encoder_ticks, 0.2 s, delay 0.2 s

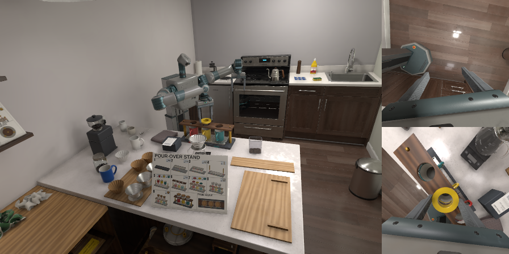R joints 104 46 -88 114 -77 96 94, 536 -224 197, 0 0 -100, -42 -91 0, 83. L joints 119 76 -91 128 113 -106 7, 401 402 247, 0 0 -100, 75 66 0, 104. Torso joints 729. Base. Camera 1628 -1341 923, -67 59 -45, 69 72 -10
3228,2572,1042,3345,1175,3144,3115,83,3400,2911,1014,3503,3330,838,2127,104,729,0,0,2048

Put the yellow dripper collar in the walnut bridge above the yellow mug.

3228,2575,1043,3345,1175,3145,3112,73,3400,2911,1014,3503,3330,838,2127,104,729,0,0,2048
